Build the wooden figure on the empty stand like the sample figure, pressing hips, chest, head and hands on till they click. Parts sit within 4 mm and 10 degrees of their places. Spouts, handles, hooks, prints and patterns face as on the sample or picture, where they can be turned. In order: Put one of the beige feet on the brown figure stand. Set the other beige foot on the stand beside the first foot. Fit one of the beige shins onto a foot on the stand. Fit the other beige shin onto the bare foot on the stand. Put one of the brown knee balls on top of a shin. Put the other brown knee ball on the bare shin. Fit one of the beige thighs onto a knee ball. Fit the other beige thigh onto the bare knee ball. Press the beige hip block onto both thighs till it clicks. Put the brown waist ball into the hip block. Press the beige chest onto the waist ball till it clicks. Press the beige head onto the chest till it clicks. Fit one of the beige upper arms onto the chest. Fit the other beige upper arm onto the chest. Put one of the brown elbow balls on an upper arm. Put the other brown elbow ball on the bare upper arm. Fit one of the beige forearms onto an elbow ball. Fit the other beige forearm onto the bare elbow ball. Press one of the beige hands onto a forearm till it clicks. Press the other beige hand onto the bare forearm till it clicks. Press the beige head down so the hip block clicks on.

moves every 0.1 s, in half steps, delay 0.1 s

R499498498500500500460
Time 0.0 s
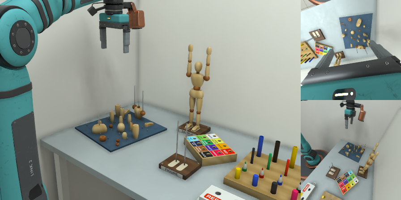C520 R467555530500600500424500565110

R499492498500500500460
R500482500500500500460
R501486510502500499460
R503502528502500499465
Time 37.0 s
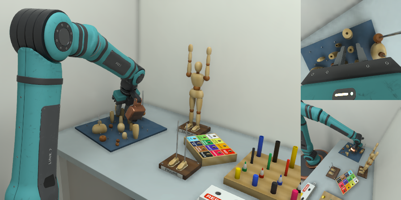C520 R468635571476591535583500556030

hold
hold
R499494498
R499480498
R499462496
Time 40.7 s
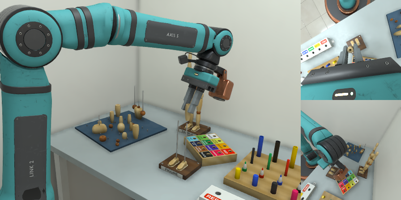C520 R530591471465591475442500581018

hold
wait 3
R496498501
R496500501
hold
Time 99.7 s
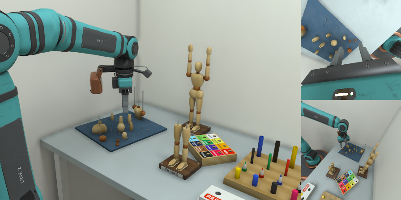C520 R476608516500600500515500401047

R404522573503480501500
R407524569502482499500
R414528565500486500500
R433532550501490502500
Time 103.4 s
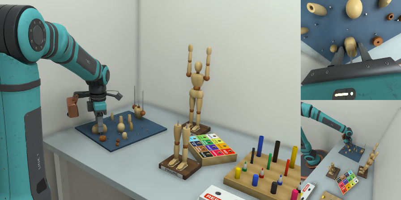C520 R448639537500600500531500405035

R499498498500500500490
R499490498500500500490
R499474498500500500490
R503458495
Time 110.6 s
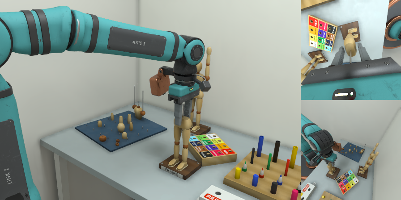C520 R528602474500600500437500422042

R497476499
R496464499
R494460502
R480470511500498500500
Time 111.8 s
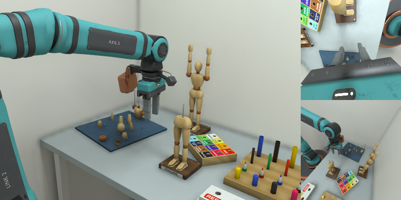C520 R500605491501600499451500413042

R399548557501478502500
R399548557501478502500
R400550559501478502500
R401552557503478501500
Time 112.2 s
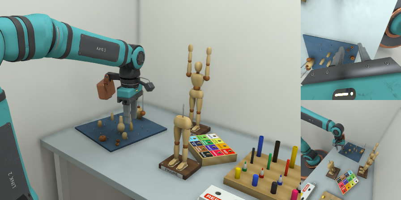C520 R481614502501600499464500407042

R401554557503478501500
R404554554501480502500
R410556552501482502500
R427554541501488502500
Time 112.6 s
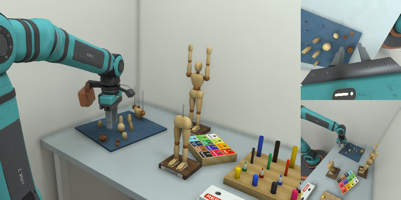C520 R463624513501600500477500403042

R452552527
R475540513501498502500
R489528506
R496516501
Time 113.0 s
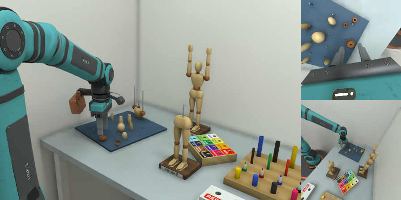C520 R455634518500600499481500402042

R499508498
hold
hold
hold
hold
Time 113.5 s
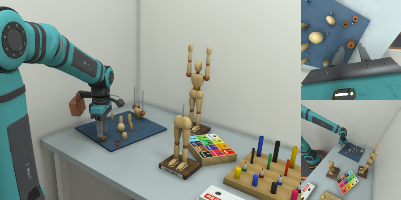C520 R455636518500600500481500402042

hold
R501498497
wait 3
R499508498
R499520496
R499526498
R499524498
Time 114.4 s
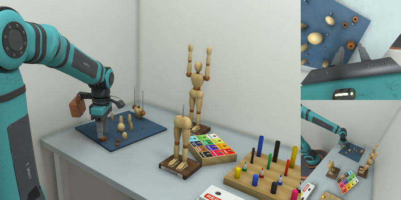C520 R455637518500600500481500402042

R499518498
R499512498
hold
R499502498
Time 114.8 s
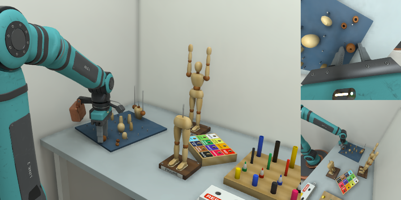C520 R455641518500600500481500402042

R499500498
hold
hold
R499498498502498499460
R499498498502498499460
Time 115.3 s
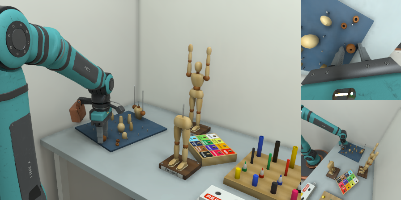C520 R455642518500600500481500402042

R499498498500500500461
hold
R501488497
R501474497
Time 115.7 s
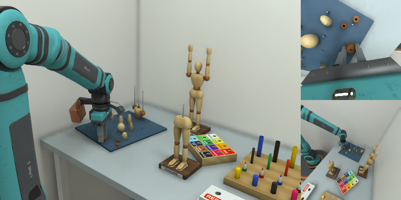C520 R455642518500600500481500402027

R503460497
R504454494
R519446487
R540436476
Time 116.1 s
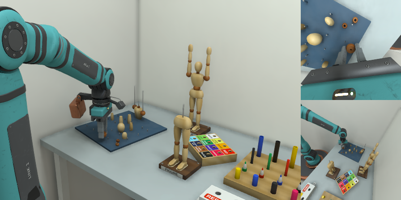C520 R455636518500600500481500402027

R563430462
R575428454
R582428449499498498500
R586428448
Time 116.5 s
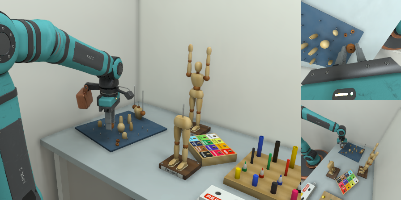C520 R465624512499600500482500402027

R588428447
R588430447
R588430447
R589432445
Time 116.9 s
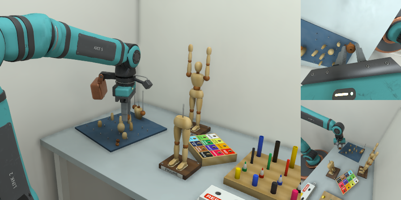C520 R481611502500600501482500402027

R589432445499498498500
R590432446
R590432446
R590434446
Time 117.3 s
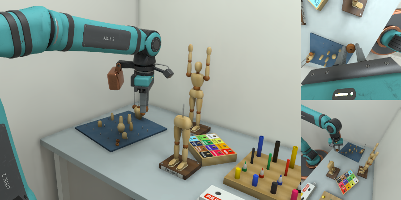C520 R498598492500600501483501401027

R590434446
R591436446
R586444448
R577456453
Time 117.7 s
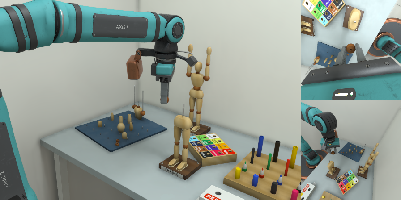C520 R515586482500600501483501401027

R559476463499498498500
R537498477
R518512490
R505516496
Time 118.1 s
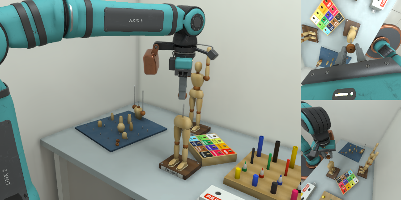C520 R527581475500600501484501401027

R499512498
R497506499
R497502499
hold
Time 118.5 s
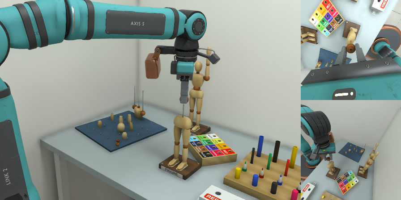C520 R528583474501600500484500401027

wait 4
R498498501
hold
hold
hold
R497502499
R497508499
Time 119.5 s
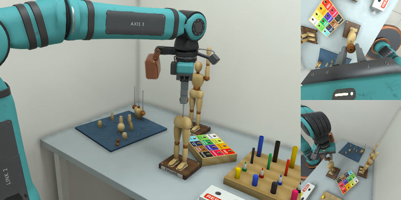C520 R528584475501600500484500401027

R497512499
R497516499
R497526499
R497536499
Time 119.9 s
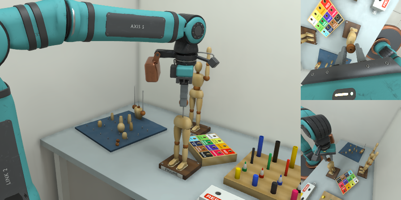C520 R528588475500600500484500401027

R499542498
R499540498
R499532498
R497522499
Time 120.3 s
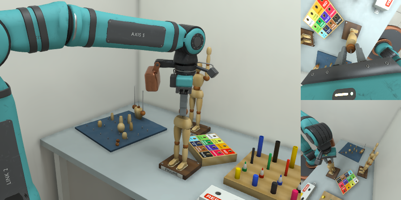C520 R528595475500600500484500401027

R497510499
hold
hold
R497498499500500500510
R497498499500500500508
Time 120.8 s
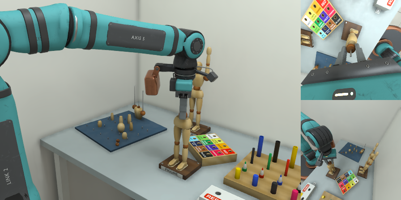C520 R528597475501600500484500401027

hold
hold
R500494500
R500482500
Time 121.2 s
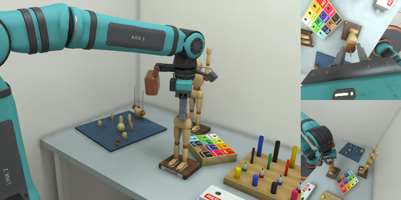C520 R528597475500600500484500401035

R498468501
R494448502
R487434511500502500500
R469438534
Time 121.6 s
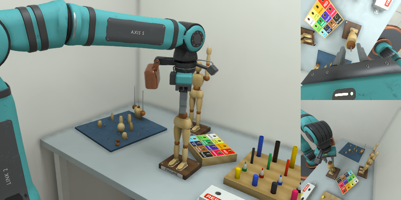C520 R527588475501600500484500401035

R451452555500502500500
R435472575500504500500
R426488586500506500500
R423502591501506502500
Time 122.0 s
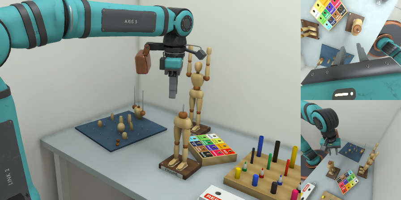C520 R518582486501600500482500402035

R424510593501506502500
R426514595501508502500
R430516598502508499500
R435518602502506499500
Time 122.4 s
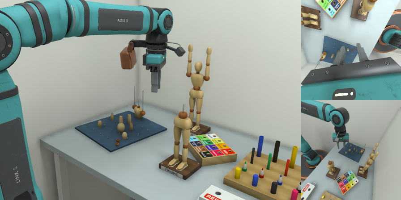C520 R503584506501600499476500403035

R443518606503506501500
R452518609501506502500
R459518611501506502500
R467518615503506501500
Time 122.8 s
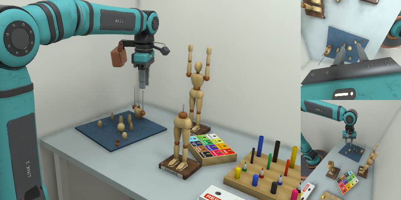C520 R494587524500600499473500404035

R474516616502508499500
R481516618502508499500
R485518617500506500500
R488518616501506502500
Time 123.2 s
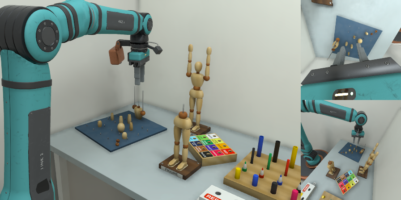C520 R490591547501600500468500405035

R492520615503506501500
R492526608
R493530593502504499500
R495534565
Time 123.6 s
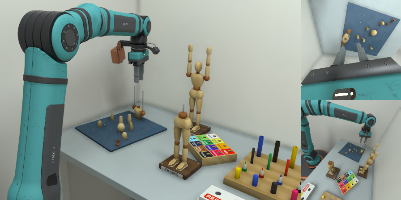C520 R488596568500600500465500406035

R497534535
R499526511
R500516500
R501508497
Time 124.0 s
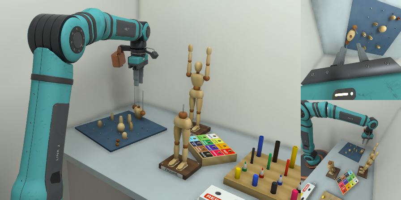C520 R487602575500600500464500407035

R501504497
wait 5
R501496497
hold
hold
hold
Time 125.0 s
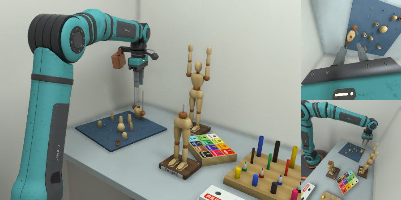C520 R488603575500600500464500407035

R501512496500500500489
R503528495
R501552496
R501568497
R499578498
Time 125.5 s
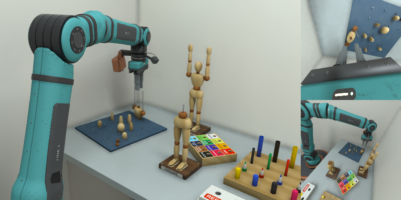C520 R488608575500600500464500407024

R501578497
R501568496
R501556496
R499536498
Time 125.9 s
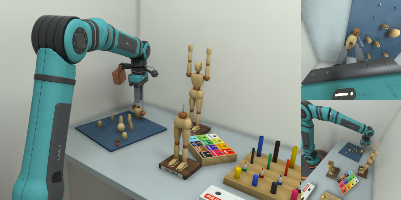C520 R488623575500600500464500407024

R499522498
R499508498
R501502497
hold
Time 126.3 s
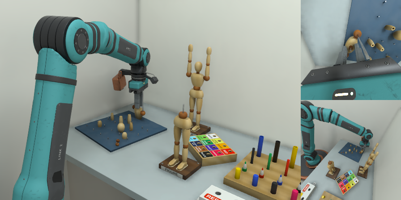C520 R488629575500600500464500407024

hold
R499498498500500500476
hold
hold
